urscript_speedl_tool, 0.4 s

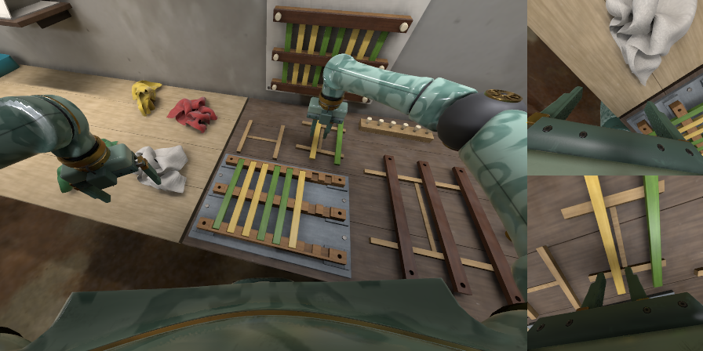R 197 448 467, 1 100 -1, 96 -1 -29, 35. L -333 391 213, 0 100 0, 91 0 42, 110. Base. Camera 519, 0 84 54, 100 0 0

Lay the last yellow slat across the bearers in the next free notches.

speedl(in_tool([0.003, 0.001, 0.010, 0.00, 0.00, 0.00]), a=5) # right
rq_move(174) # right
speedl(in_tool([0.000, 0.000, 0.000, 0.00, 0.00, 0.00]), a=5) # left
rq_move(0) # left
set_base([0.000, 0.000, 0.000])
